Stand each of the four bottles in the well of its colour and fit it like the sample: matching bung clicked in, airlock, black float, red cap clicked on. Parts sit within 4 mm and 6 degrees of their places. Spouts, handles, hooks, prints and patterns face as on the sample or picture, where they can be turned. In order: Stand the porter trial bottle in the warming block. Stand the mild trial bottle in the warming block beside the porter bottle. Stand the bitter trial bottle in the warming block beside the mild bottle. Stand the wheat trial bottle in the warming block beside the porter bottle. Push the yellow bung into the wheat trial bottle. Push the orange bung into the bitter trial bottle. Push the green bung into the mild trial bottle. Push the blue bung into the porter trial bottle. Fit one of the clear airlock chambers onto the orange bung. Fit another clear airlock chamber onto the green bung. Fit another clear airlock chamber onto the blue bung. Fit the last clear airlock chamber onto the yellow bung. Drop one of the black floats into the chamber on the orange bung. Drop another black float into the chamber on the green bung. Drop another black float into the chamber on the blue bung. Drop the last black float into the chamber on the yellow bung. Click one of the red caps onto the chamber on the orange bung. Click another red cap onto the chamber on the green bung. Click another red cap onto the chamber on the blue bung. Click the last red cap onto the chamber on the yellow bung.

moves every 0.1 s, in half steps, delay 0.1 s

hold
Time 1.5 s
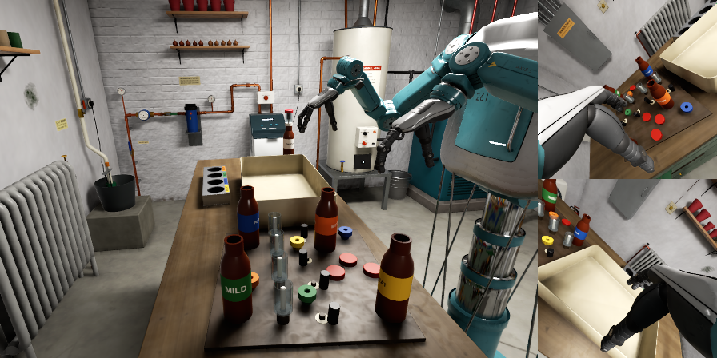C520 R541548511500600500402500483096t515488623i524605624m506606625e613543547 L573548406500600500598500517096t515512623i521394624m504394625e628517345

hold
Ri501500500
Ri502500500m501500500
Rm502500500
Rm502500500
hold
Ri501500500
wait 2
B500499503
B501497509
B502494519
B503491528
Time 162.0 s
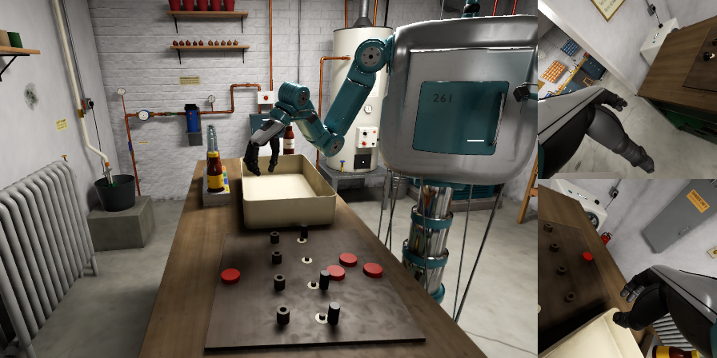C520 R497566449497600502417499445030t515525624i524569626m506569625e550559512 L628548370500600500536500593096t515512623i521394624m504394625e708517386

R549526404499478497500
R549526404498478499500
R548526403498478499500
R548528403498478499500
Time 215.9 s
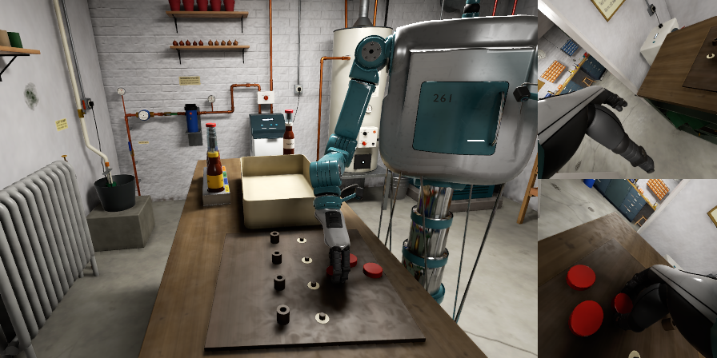C520 R537608395500600500500500400036t515523624i524574625m506574625e556562487 L628548370500600500536500593096t515512623i521394624m504394625e708517386

R497488505t502520495
R492476514500502500500
R478466536500506500500
R463458555500512500500
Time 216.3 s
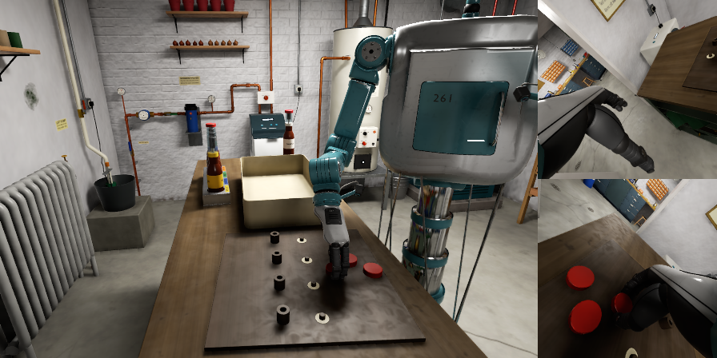C520 R537605396500600500500500400035t515523624i524573625m506574625e556562488 L628548370500600500536500593096t515512623i521394624m504394625e708517386

R454456573500518500500
R449454582500520500500
R447454585501522498500
R446456587501522498500e496492559
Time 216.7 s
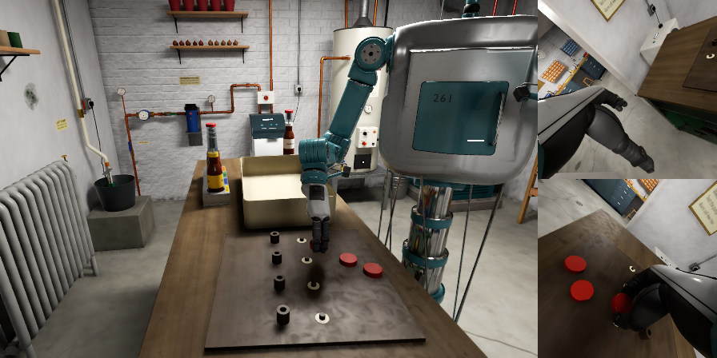C520 R528596410500600499488499401035t515523624i524573625m506574625e553562500 L628548370500600500536500593096t515512623i521394624m504394625e708517386

R446458587502524501500
R446458587502526501500
R445456586502526501500
R445456586500526500500
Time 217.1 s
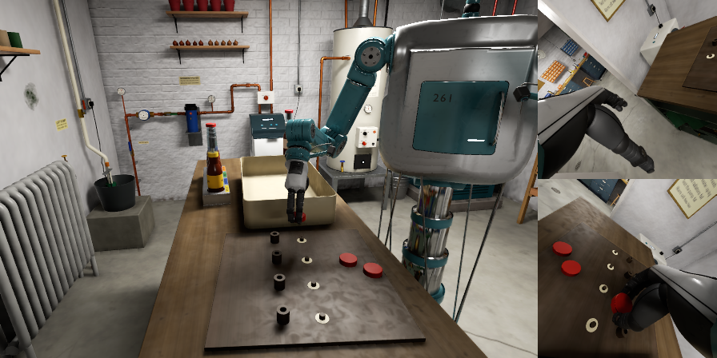C520 R516587428500600500471500404035t515523624i524573625m506573625e552560513 L628548370500600500536500593096t515512623i521394624m504394625e708517386

R445458586500528500500
R446458587503528499500
R446456587503528499500e499488531
R446456587500528500500
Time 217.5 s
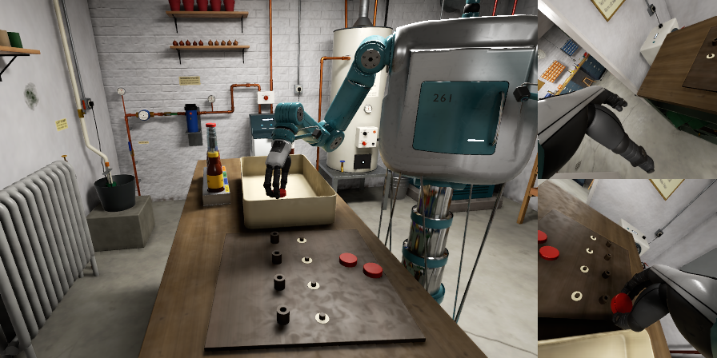C520 R504577447500600500453500412035t515523624i524573625m506573625e552557523 L628548371500600500536500593096t515512623i521394624m504394625e708517386

R446458587500530500500
R445458586502530501500
R445456586502530501500
R445456586502530501500
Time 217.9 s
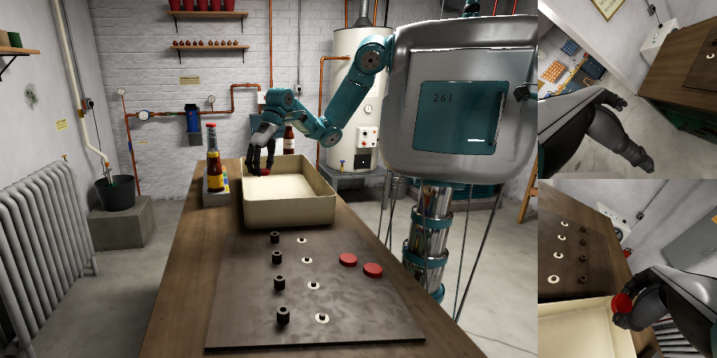C520 R493568465500600500435500424035t515523624i524573625m506573625e551554529 L628548371500600500536500593096t515512623i521394624m504394625e708517386

R446456587500528500500
R446458587500528500500
R446456587502530501500
R446456587503530499500
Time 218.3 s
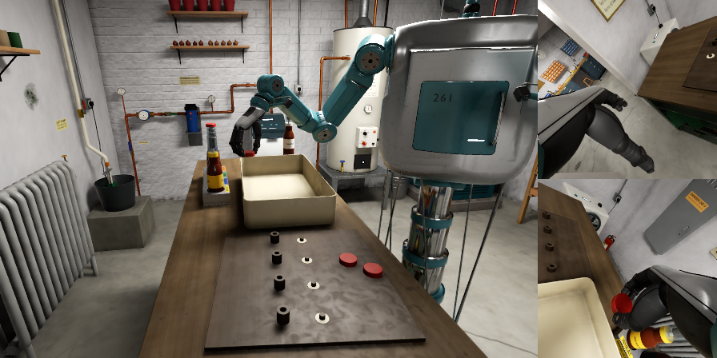C520 R481559483500600499421500439035t515523624i524573625m506573625e548550533 L628548370500600500536500593096t515512623i521394624m504394625e708517386

R446456584503528499500
R445456586502528501500
R446456587502528501500
R446458587500528500500
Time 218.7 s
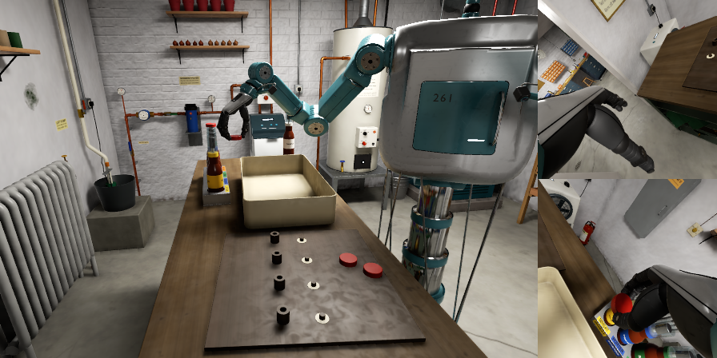C520 R469549501500600500410500457035t515523624i524573625m506573625e542545536 L628548370500600500536500593096t515512623i521394624m504394625e708517386

R445456586500526500500
R445456586502526501500
R446458587502526501500
R446462587502524501500
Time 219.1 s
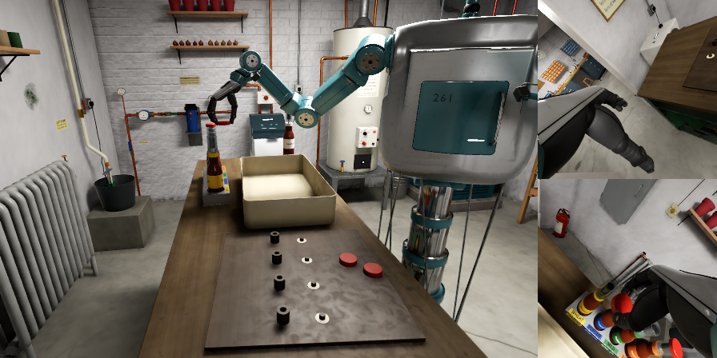C520 R458540519501600499403501475035t515523624i524573625m506573625e534537539 L628548370500600500536500593096t515512623i521394624m504394625e708517386

R445468591502522501500
R445482591502522501500
R451514578502520501500
R460542562502516501500
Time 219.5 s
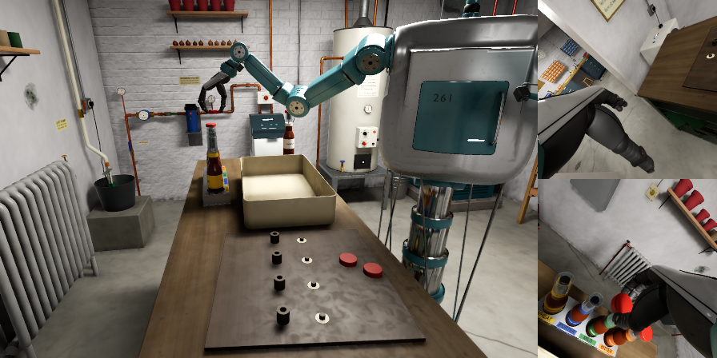C520 R446534538501600499400501492035t515523624i524573625m506573625e527527540 L628548370500600500536500593096t515512623i521394624m504394625e708517386

R476552537504510502500
R491548513
R499532502
hold
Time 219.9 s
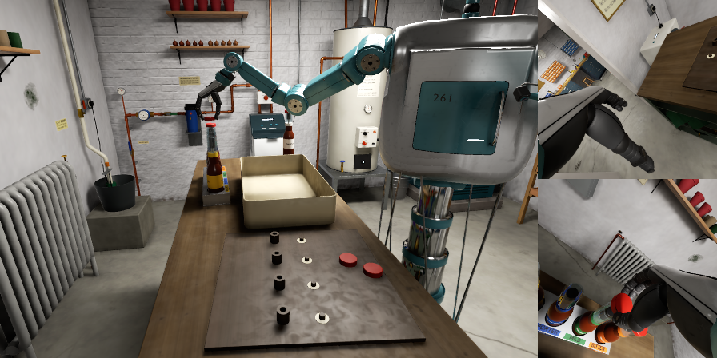C520 R440543547501600500400501500035t515523624i524573625m506573625e527527540 L628548371500600500536500593096t515512623i521394624m504394625e708517386

R500502500499500502500
hold
hold
hold
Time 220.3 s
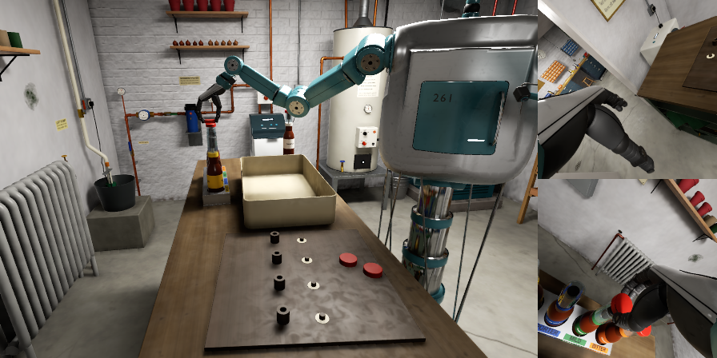C520 R440544547500600500400500500035t515523624i524573625m506573625e528528540 L628548370500600500536500593096t515512623i521394624m504394625e708517386

R502516496505500498500t502526492i498487497m499488496
R503532495511500497500t502527491m499487496
R502530496t502528491i498486497m500486496
R503520499
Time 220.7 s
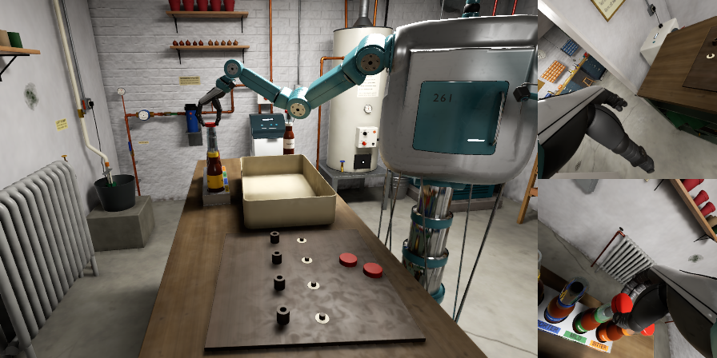C520 R441548546501600504400501500034t515524624i524573625m506573625e529529540 L628548370500600500536500593096t515512623i521394624m504394625e708517386

R500514500
R500512500
R500512500
R500512500
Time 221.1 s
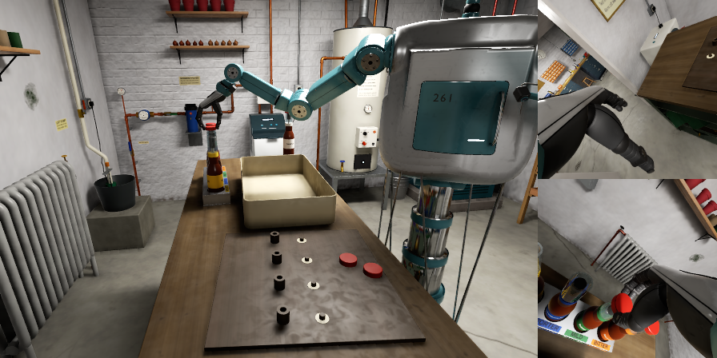C520 R441551546501600505400501500034t515524624i524573625m507573625e530531540 L628548370500600500536500593096t515512623i521394624m504394625e708517386

R500512500
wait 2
R502504501501500498500t501514497i499493499m500493499
R502498501t501500500i500500501m500499500
R500498500t500499500i500501500m500501500
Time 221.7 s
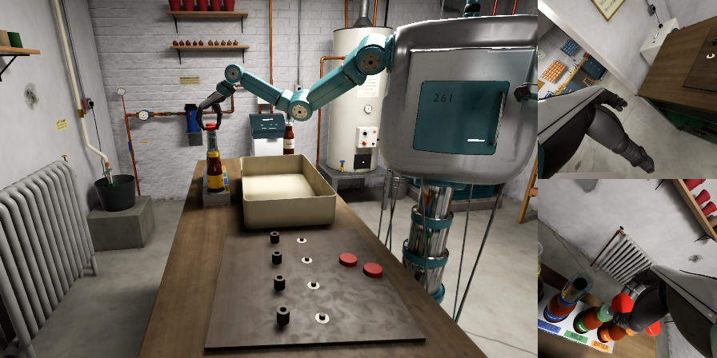C520 R441551546500600505400500500034t515524624i524573625m507573625e530531540 L628548370500600500536500593096t515512623i521394624m504394625e708517386

R500498500t500499500i500501500m500501500
R500496500t500499500i500502500m500502500
R500492500t500498500i500502500m500503500
R499480502495500502500t500494500i500505500m500505500
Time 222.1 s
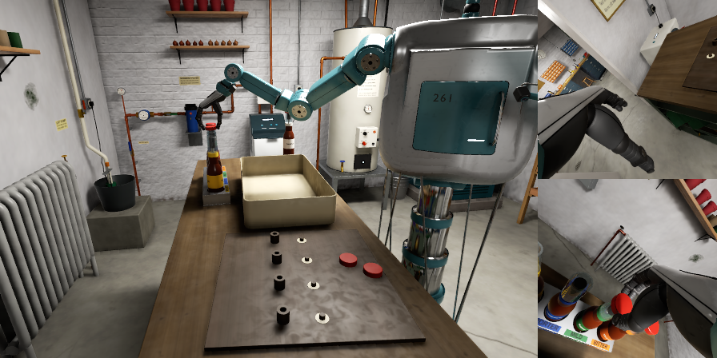C520 R441551546501600505400501500039t515521624i524575626m507575625e530531540 L628548370500600500536500593096t515512623i521394624m504394625e708517386

R496470503490500501500t500495500i500504500m500503500
R496478503492500502500i500501500m499500500
R499492502m500499500
hold
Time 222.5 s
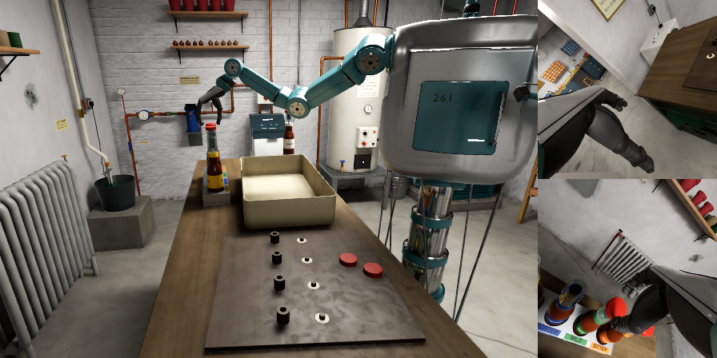C520 R440546546500600500400500500048t515516624i524579626m506579625e528529540 L628548370500600500536500593096t515512623i521394624m504394625e708517386

Rt500503500i500497500m500497500
Rt500509500i500492500m500492500
Rt500512500i500488500m500488500
Rt500511500i500487500m500488500
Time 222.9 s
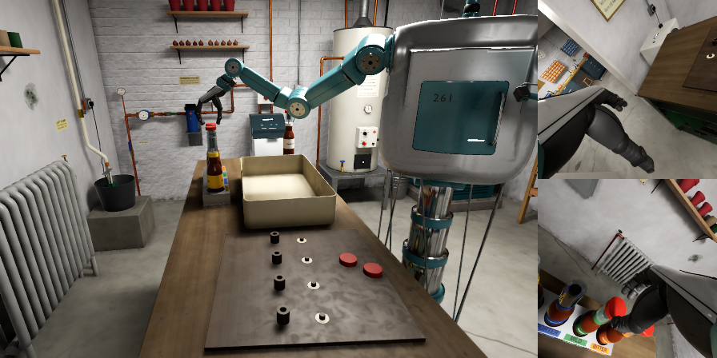C520 R441546546500600500400500500041t515519624i524575626m506575625e528529540 L628548370500600500536500593096t515512623i521394624m504394625e708517386

Rt500508500i500494500m500495500
Rt500503500i500496500m500495500
Rt500499500m500499500
Rt501506499i499495499m500496499
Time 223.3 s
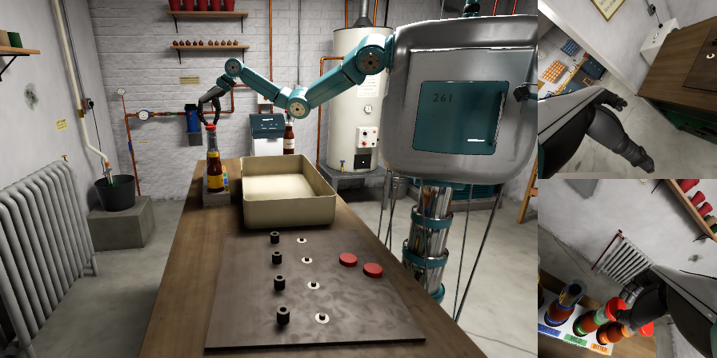C520 R441546546500600500400500500020t515530624i524564626m506565625e528529540 L628548370500600500536500593096t515512623i521394624m504394625e708517386

Rt500501500i500499500m500499500
R500506500t501505499i500497499m500497499
R500514500t500499500i500501500m500500501
R500518500m500501500
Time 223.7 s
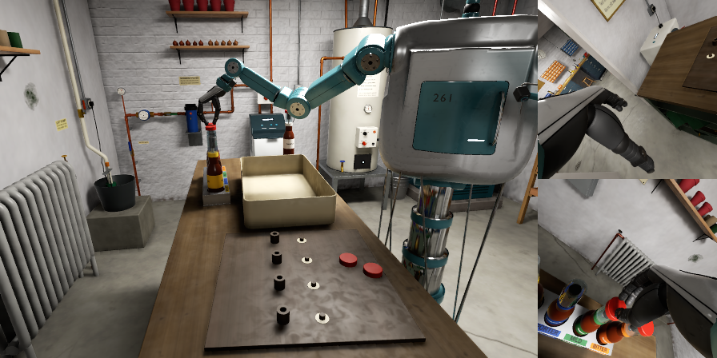C520 R441546546500600500400500500014t515532624i524561625m506562625e528529540 L628548370500600500536500593096t515512623i521394624m504394625e708517386

R500518500
R500522500i500502501
R500530500t500498501
R499536502i501503501m500501501
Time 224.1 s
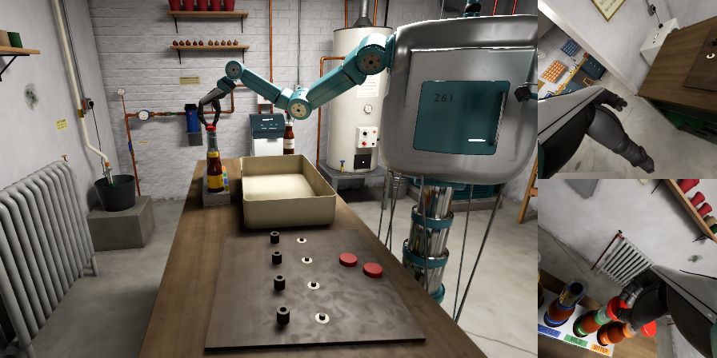C520 R441548546499600500400499500014t515533624i523560625m506562625e529530539 L628548370500600500536500593096t515512623i521394624m504394625e708517386

R501540503
R498542504
R498542504t501497502i501503501
hold
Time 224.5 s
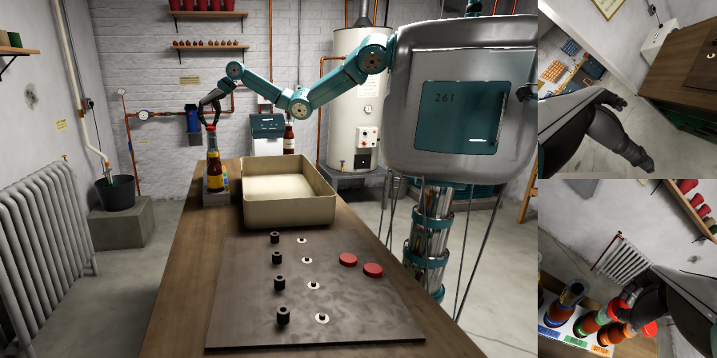C520 R441548546498600500400498499014t514533623i524561625m506562625e529531539 L629549370500600500536500593096t515512623i521394624m504394625e708517386

Rt502497502i501503500
hold
R500530504t503496501
R500510504
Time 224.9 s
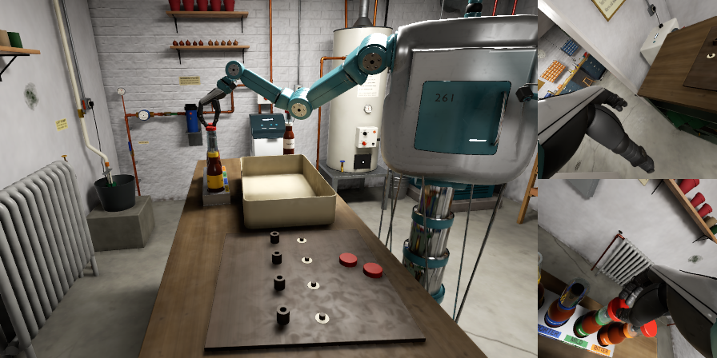C520 R441548546499600500400499499015t514533624i525564625m506563625e529530539 L629549370500600500536500593096t515512623i521394624m504394625e708517386

R500494504i499499500
R501482503t503495501
R504468497t501491501i499504500m500506500
R506456492500498500500t499490500i500510500m500511500
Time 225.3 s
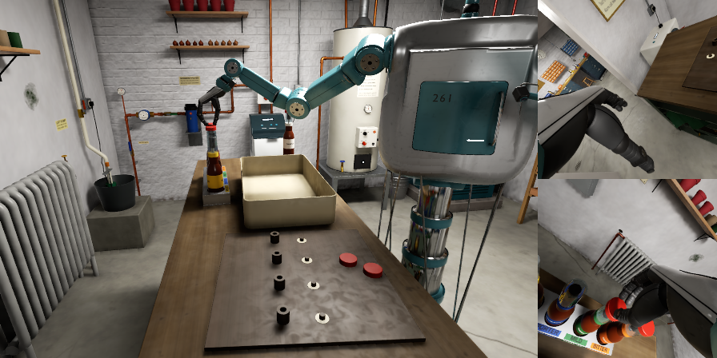C520 R441546546500600500400500500019t517529625i524563625m506563626e528529540 L628548371500600500536500593096t515512623i521394624m504394625e708517386

R517454477500492500500t499487499i500515500m500515500
R533458452500488500500t499488499i500514500m500514500
R553476431500484500500
R562498418500480500500
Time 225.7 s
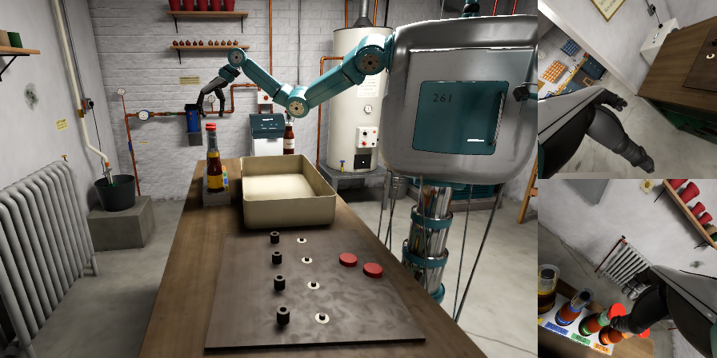C520 R446537539500600500400500494050t515515624i524579625m506580626e528529540 L628548371500600500536500593096t515512623i521394624m504394625e708517386

R564518414499478497500e536542497
R564530414499478497500e539542496
R564534414498478499500
R564536414498476499500
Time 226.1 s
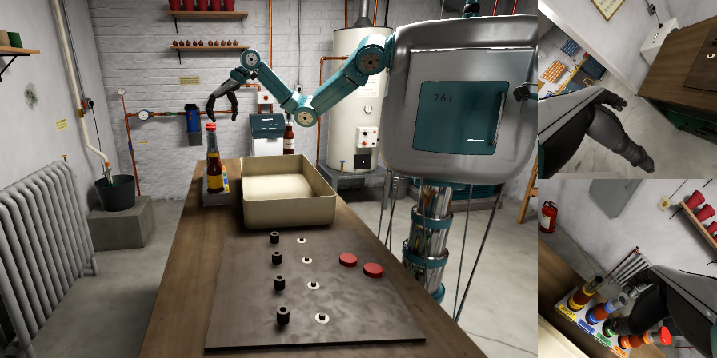C520 R459540522500600501402500479055t515512624i524581625m506582626e535537539 L628548371500600500536500593096t515512623i521394624m504394625e708517386

R564538414498474499500
R564538414499474497500
R564538414499474497500
R563538413498474499500
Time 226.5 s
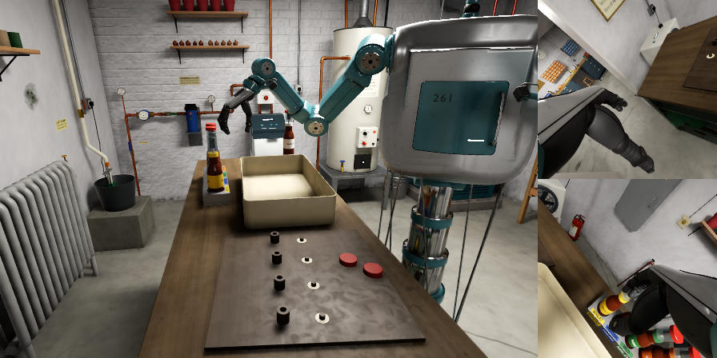C520 R473548504500600501408500461055t515512624i524581625m506582626e543545536 L628548370500600500536500593096t515512623i521394624m504394625e708517386

R562538415498474499500
R563536416498472499500
R563536416498472499500
R563536416498472499500
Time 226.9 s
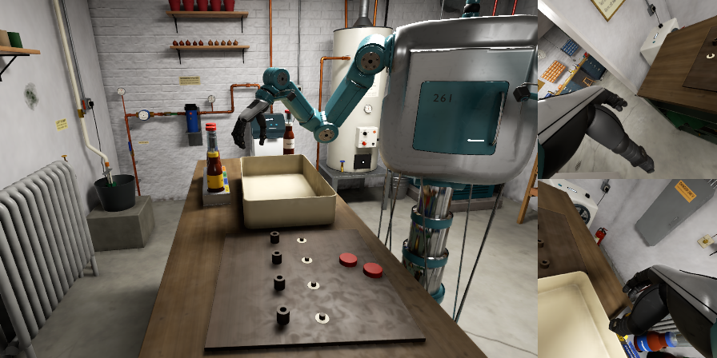C520 R487556486500600500417500444055t515512624i524581625m506582626e551551533 L628548370500600500536500593096t515512623i521394624m504394625e708517386

R563536416498472499500
R563536416498472499500
R563536416500474500500
R562536415500474500500
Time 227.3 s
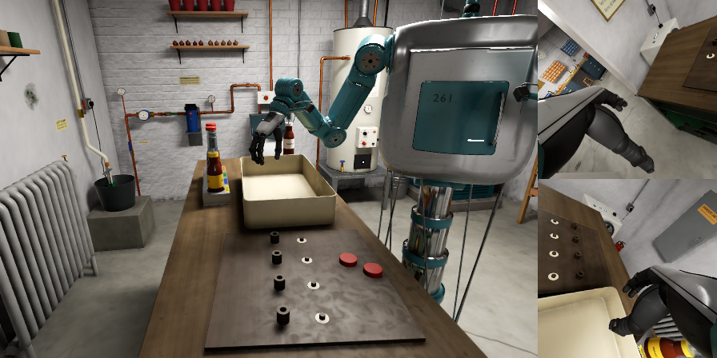C520 R500563469500600500430500429055t515512624i524581625m506582626e556555530 L628548370500600500536500593096t515512623i521394624m504394625e708517386

R563536416498474499500
R562536418498474499500
R562536418500474500500
R563536416500474500500
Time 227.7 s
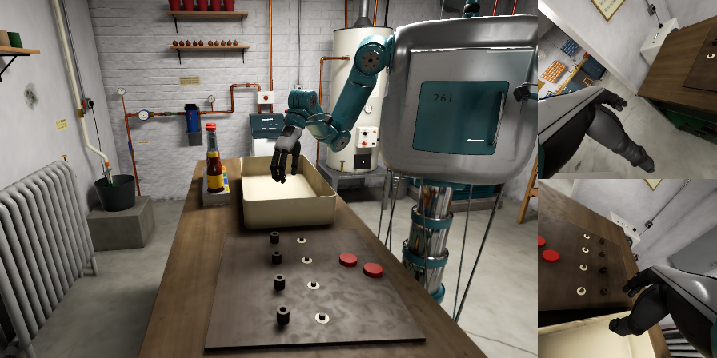C520 R514571451500600500444500417055t515512624i524581625m506582626e559558525 L628548370500600500536500593096t515512623i521394624m504394625e708517386

R563536416498474499500
R563536416499474497500
R563536416498476499500
R563536416500478500500
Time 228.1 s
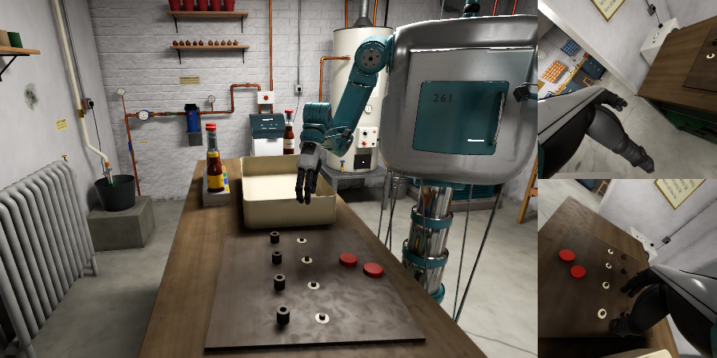C520 R527579433500600501461501408055t515512624i524581625m506582626e559561517 L628548371500600500536500593096t515512623i521394624m504394625e708517386

R562538418500478500500e516514445
R561540417498480499500
R558546422498480499500
R553552431498482499500e491500466
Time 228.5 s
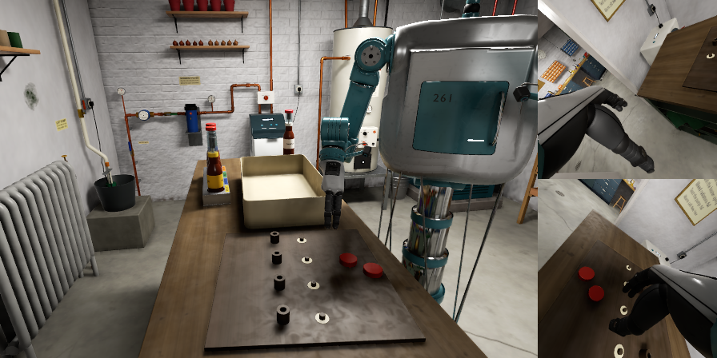C520 R540587416500600501475500403055t515512624i524581625m506582626e562564506 L628548370500600500536500593096t515512623i521394624m504394625e708517386

R539554448498488499500e485498481
R519550474
R506536492
R502518501
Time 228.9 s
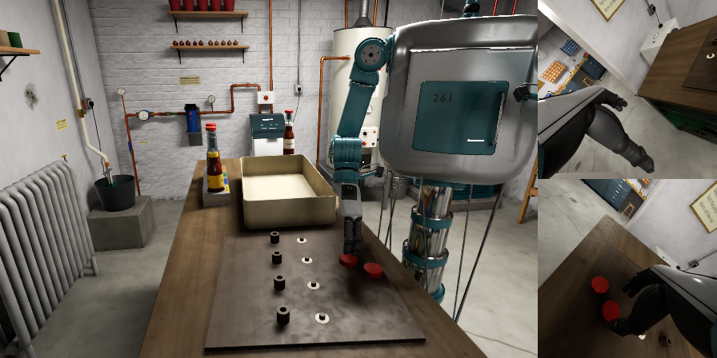C520 R547598407500600500483500402055t515512624i524581625m506582626e561564500 L628548370500600500536500593096t515512623i521394624m504394625e708517386

R499506502
hold
hold
hold
R500518500t500502500m500499500
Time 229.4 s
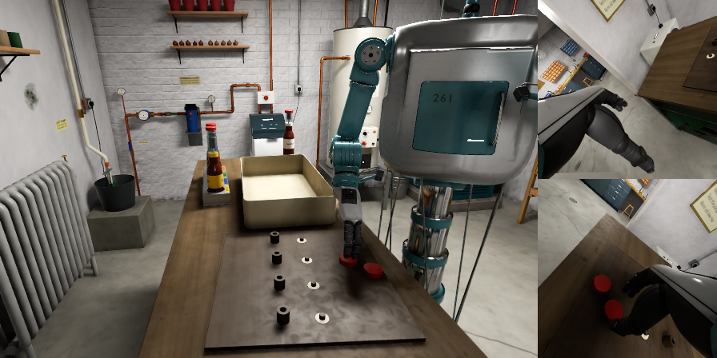C520 R547599407500600500482500402055t515512624i524581625m506582626e562564501 L628548370500600500536500593096t515512623i521394624m504394625e708517386

R500536500t500508499i500497500m500497499
R499542502t500503500i500498500m500498500
R497536501t500505500i500497500m500497500
R500520500t501512499i500494500m500493499
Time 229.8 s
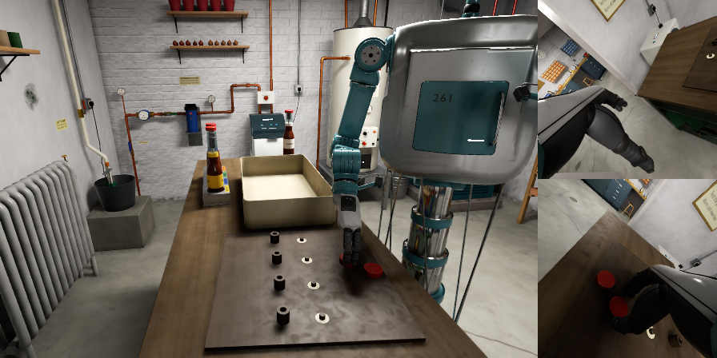C520 R547605407500600500482500402048t515517624i524580625m506580625e562564502 L628548370500600500536500593096t515512623i521394624m504394625e708517386

Rt500501500i500499500m500499500
R500500500t500496500m500501500
Rt499500500i500498500m500499500
Rt500512498i500493499m500494499
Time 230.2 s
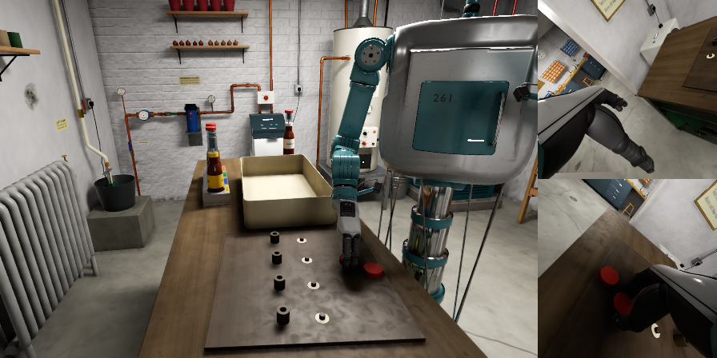C520 R547608407500600500482500402043t516520624i524578625m506577625e563564502 L628548370500600500536500593096t515512623i521394624m504394625e708517386

Rt501521496i499489499m500490498
Rt500497500i500501500m500501500
Rt501504500i499496500m500497500
Rt501513497i499492498m500493498
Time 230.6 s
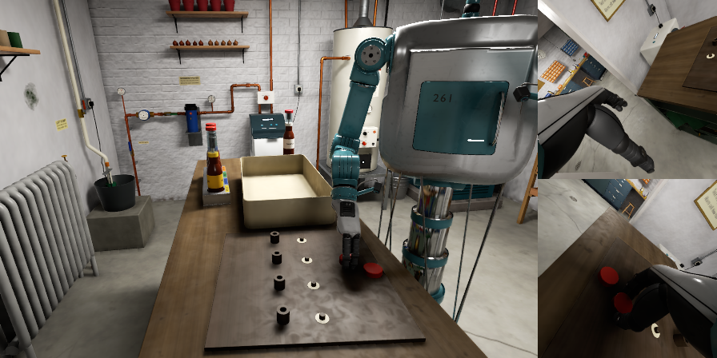C520 R547608407500600500482500402037t515523624i524575625m506575625e563564502 L628548370500600500536500593096t515512623i521394624m504394625e708517386

R500498500t502521495i499489498m500490498
R497486501
R492472507t502521495i499489498m500491498
R477458522500504500500
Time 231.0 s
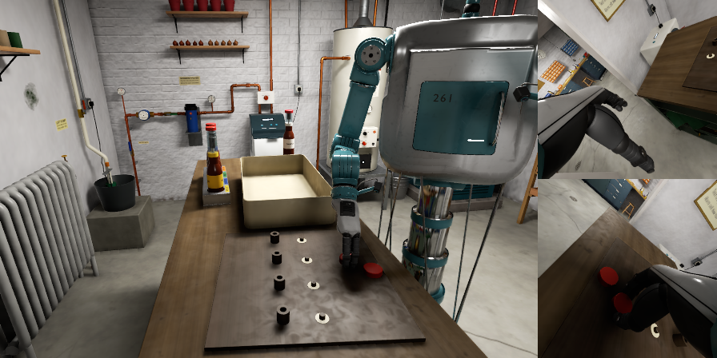C520 R547607407500600500482500402035t515523624i524574625m506573625e562564502 L628548370500600500536500593096t515512623i521394624m504394625e708517386

R459450539502510501500m499490497
R442446553500516500500
R432448563500518500500
R427450568500520500500
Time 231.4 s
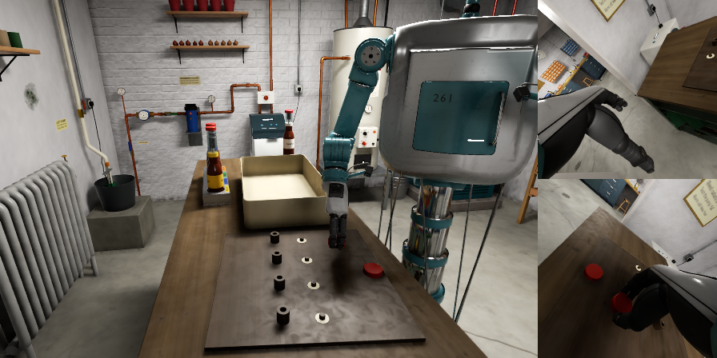C520 R539597415500600500476500403035t515524624i524574625m506573625e559563507 L628548370500600500536500593096t515512623i521394624m504394625e708517386

R427452568502522501500
R425456568502522501500e485486537
R425456568500522500500
R426456569500524500500
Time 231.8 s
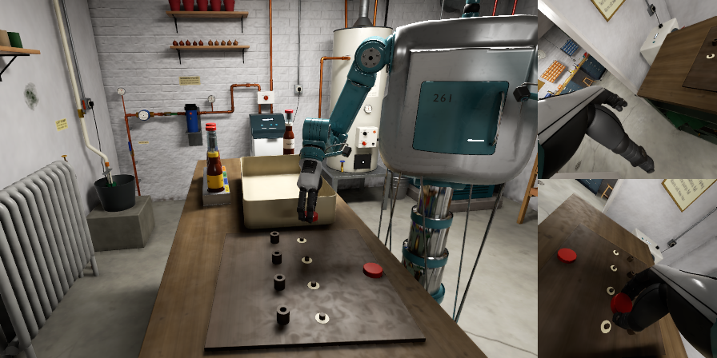C520 R523586429500600500461500408035t515524624i524574625m506573625e554560516 L628548370500600500536500593096t515512623i521394624m504394625e708517386

R426456569500524500500
R427456572502526501500
R429456573502526501500
R429456573502526501500
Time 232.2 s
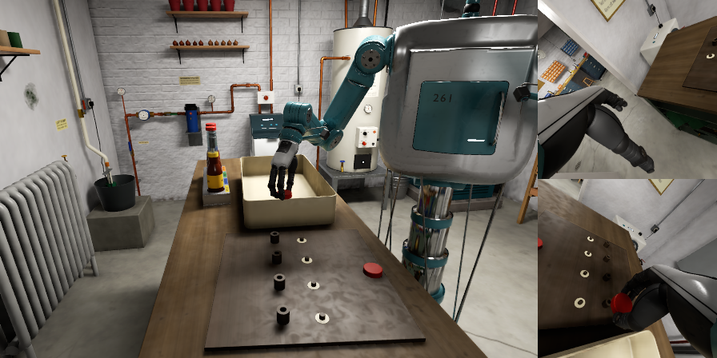C520 R508577443500600500446500416035t515524624i524574625m506573625e550556523 L628548370500600500536500593096t515512623i521394624m504394625e708517386

R431456574501526498500
R432456575500526500500
R433456578502526501500
R435456579502526501500
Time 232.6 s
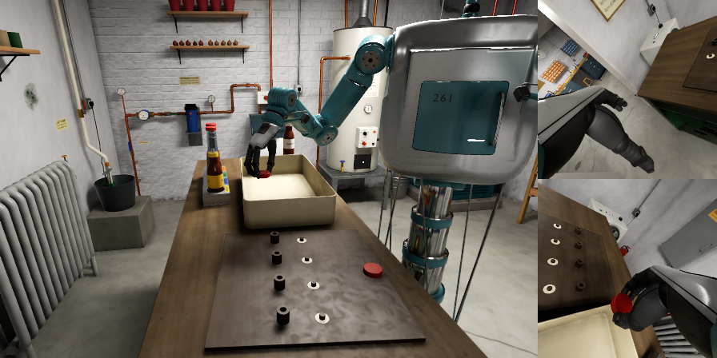C520 R493567459500600499431500428035t515524624i524574625m506573625e547552528 L628548370500600500536500593096t515512623i521394624m504394625e708517386

R437456580500526500500
R439456581500526500500
R440456581502526501500
R440456581502526501500
